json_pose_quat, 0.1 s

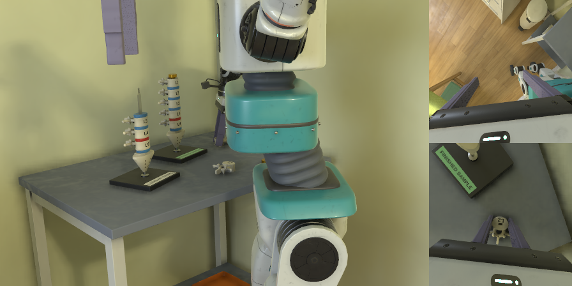R 157 -734 778, 21 3 -98, 15 -99 0, 44. L 293 369 1211, 0 0 -100, 0 -100 0, 128. Base. Camera 154 1223 1287, 1 -97 -26, -100 0 -4
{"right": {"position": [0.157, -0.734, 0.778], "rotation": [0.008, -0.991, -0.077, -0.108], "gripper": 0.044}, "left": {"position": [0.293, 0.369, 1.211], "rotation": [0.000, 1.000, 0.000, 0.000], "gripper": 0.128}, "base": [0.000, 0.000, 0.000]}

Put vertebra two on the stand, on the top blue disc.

{"right": {"position": [0.158, -0.731, 0.803], "rotation": [0.009, -0.990, -0.085, -0.108], "gripper": 0.034}}
